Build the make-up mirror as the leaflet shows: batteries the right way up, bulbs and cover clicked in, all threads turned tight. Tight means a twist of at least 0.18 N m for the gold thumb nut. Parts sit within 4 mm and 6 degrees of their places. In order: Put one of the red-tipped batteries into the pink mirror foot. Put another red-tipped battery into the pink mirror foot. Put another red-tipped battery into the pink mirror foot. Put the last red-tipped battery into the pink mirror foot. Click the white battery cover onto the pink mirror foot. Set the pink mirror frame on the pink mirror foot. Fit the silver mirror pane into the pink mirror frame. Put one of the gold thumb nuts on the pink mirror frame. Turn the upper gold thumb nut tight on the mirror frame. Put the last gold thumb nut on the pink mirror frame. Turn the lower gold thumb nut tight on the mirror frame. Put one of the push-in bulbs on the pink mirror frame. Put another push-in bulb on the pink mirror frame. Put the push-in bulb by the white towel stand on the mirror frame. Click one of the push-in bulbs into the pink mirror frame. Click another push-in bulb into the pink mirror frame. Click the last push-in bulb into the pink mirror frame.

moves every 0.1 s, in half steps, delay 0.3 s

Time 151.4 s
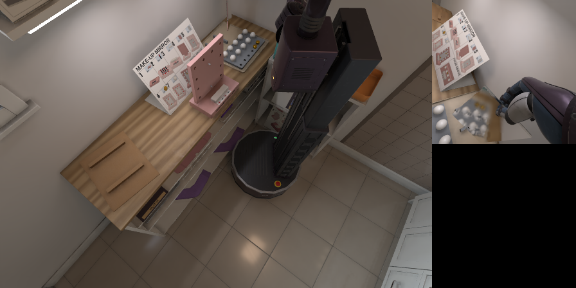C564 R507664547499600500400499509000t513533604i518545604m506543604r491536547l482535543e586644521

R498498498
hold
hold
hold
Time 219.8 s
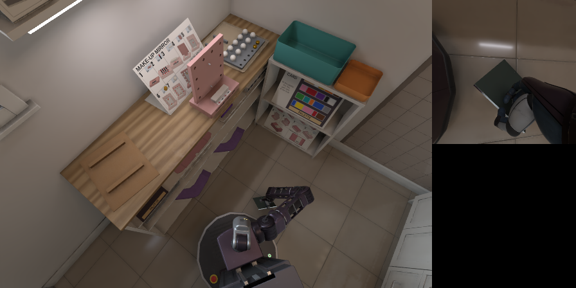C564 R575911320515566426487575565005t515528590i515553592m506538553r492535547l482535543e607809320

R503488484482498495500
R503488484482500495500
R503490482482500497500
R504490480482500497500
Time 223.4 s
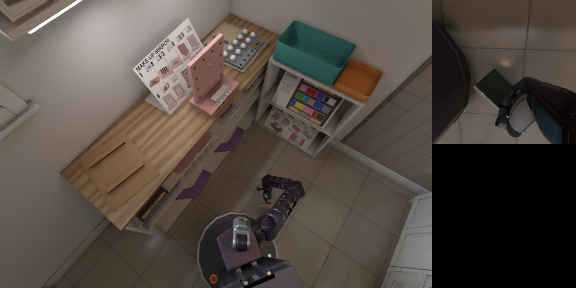C564 R574903327519535408493594535000t514528590i516545589m506538553r491536547l482535543e597814329

Rt501495500m500499507r500498506l500499505
R500500500i499504501
Rr500501503l501499502
hold
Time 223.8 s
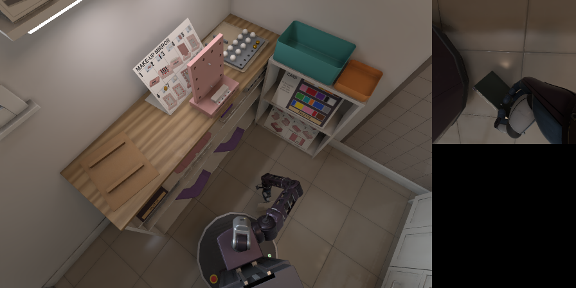C564 R573904329519535408493594535009t514524590i515555591m506536560r492533553l482533547e596815330

Rr500500501
Rl500500501
hold
hold
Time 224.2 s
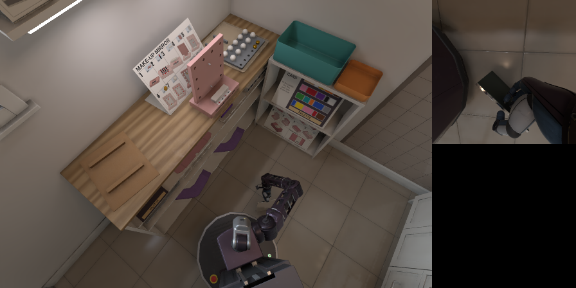C564 R573904329519535408493594535011t515523590i514556592m506536562r492534555l482533550e595814330

Rt499490501i499512500
Rt498485503i498516502
Rt498487502
Rt499493501
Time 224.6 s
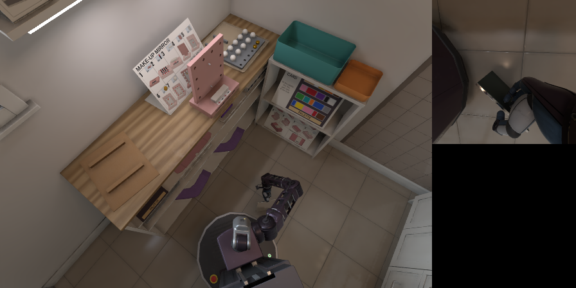C564 R573904329519535408493594535015t514520591i514559592m506536562r491534556l482533550e596814330

hold
hold
hold
hold
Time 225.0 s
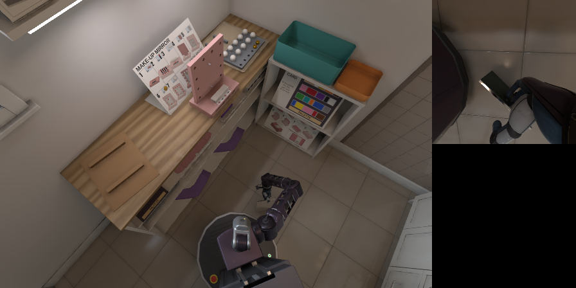C564 R573904329519535408493594535034t513508593i512572594m506536562r491534556l482533550e596814330

hold
hold
hold
hold
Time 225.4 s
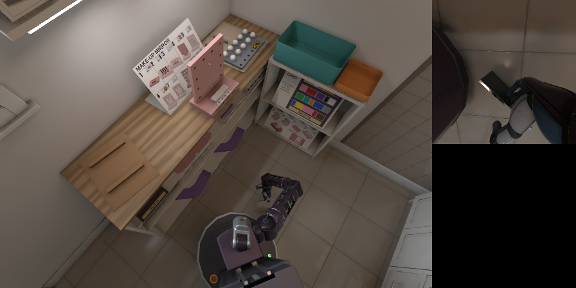C564 R573904329519535408493594535034t513507593i512572594m506536562r491534556l482533550e596814330

hold
hold
hold
hold
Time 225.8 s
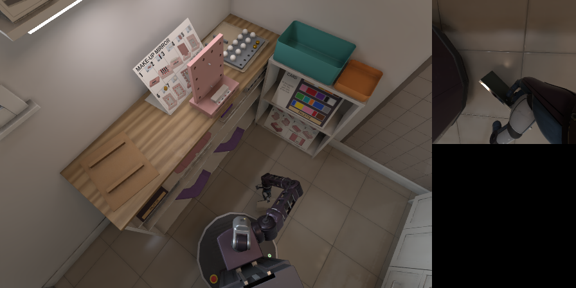C564 R573904329519535408493594535034t513507593i512572594m506536562r491534556l482533550e596814330

hold
hold
R498496498506500500500
R496492496516502503500
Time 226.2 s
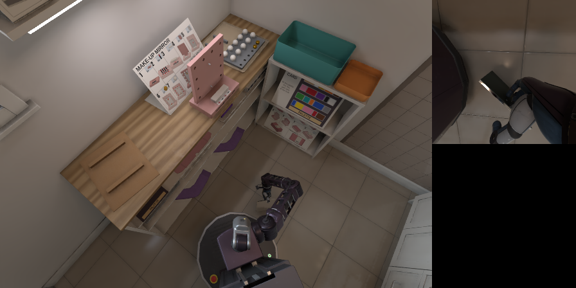C564 R573904329519535408493594535034t513507593i512572594m506536562r491534556l482533550e596814330

R497486494524504504500
R495484492526504504500
R495486492528502506500
R495488492528502506500
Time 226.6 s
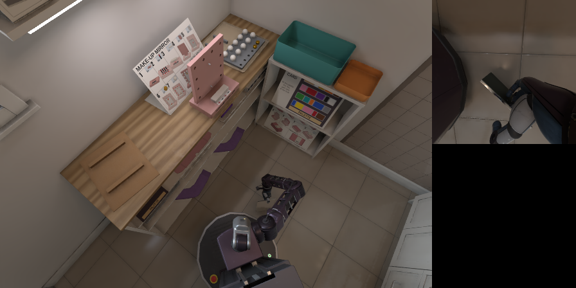C564 R573903328517545412492590544034t513507593i512572594m506536562r491534556l482533550e600811328

R497490492528502504500
R497494492530502504500
R497496490530500506500
R497496490528500506500
